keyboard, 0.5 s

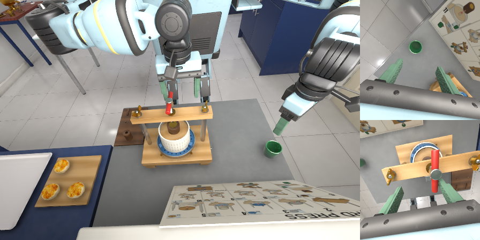R -22 333 372, -1 100 0, -100 -1 -8, 81. L 290 407 300, 0 100 0, -81 0 -58, 78. Base. Camera 1340, -6 77 63, 100 8 0

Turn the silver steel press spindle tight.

R> d25 s38 q6 x1
